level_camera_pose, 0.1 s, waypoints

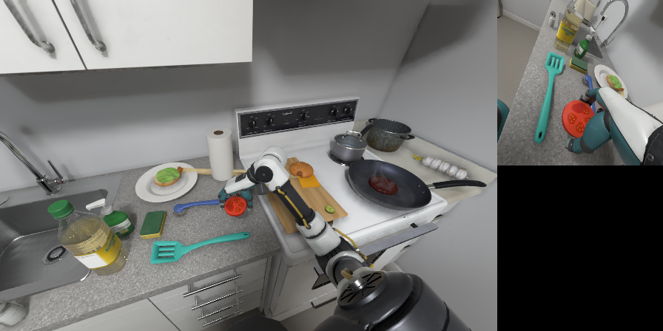R -39 494 403, -2 100 -6, -99 -1 15, 69, tips 15 3 124, 24 88 125, 6 86 126, -10 41 65, -21 39 59. Base. Head -33 37. Camera 589, 0 61 79, 100 -1 0
R490624351498600494401499515069t500500500i500500500m500500500r500500500l500500500 B500500500 E500500

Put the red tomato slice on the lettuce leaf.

R490623351498600493401499516053t500503500i500498500m500499500r500500499 B511512569 E501500
